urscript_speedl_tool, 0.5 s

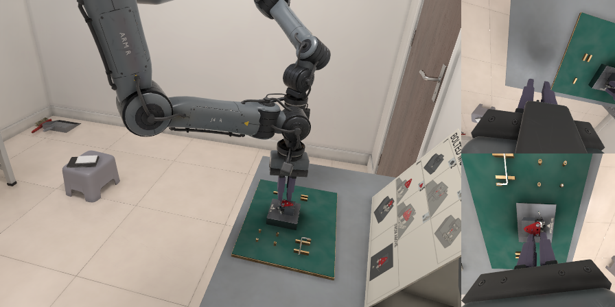R 163 559 778, 0 100 -1, -100 0 5, 13. L 204 507 986, 0 100 0, -22 0 -98, 20. Base. Camera 629, 2 49 87, 100 -3 0

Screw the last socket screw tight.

speedl(in_tool([0.006, 0.015, 0.000, 0.01, 0.00, -1.59]), a=5) # right
rq_move(255) # right
speedl(in_tool([0.000, 0.000, 0.000, 0.00, 0.00, 0.00]), a=5) # left
rq_move(202) # left
set_base([0.000, 0.000, 0.000])
